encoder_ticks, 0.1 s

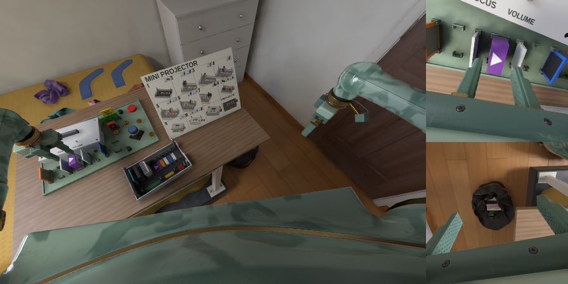R joints 36 69 -43 99 103 -101 20, 400 -441 980, 0 0 -100, -56 83 0, 110. L joints 29 43 -6 60 77 -110 -136, 439 547 903, 0 -1 -100, 40 -92 1, 42. Torso joints 445. Base. Head -8 60. Camera 100 -9 1465, 49 -7 -87, -13 -99 0
2452,2834,1553,3171,3218,893,2278,110,2381,2539,1974,2735,2924,799,497,42,445,0,0,2048,1961,2734

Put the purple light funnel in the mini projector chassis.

2452,2834,1553,3171,3218,893,2278,110,2382,2537,1972,2728,2916,810,490,42,445,0,0,2048,1961,2734
